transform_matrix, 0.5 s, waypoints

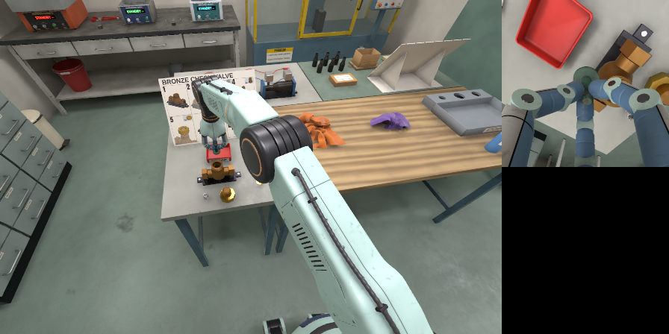R 648 276 944, 11 4 -99, -99 -9 -11, 6, tips 0 -10 146, 11 6 146, -9 5 146. Camera 47 202 1534, 63 -7 -77, -11 -99 0
matrix: 0.093 -0.990 0.106 0.648 -0.995 -0.089 0.038 0.276 -0.028 -0.109 -0.994 0.944; gripper: 0.006; thumb: 0.000 -0.010 0.146; index: 0.011 0.006 0.146; middle: -0.009 0.005 0.146

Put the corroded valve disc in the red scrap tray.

matrix: 0.071 -0.962 0.264 0.713 -0.994 -0.046 0.097 0.273 -0.081 -0.269 -0.960 0.892; gripper: 0.005; thumb: 0.000 0.006 0.136; index: -0.010 -0.006 0.131; middle: 0.013 -0.007 0.130
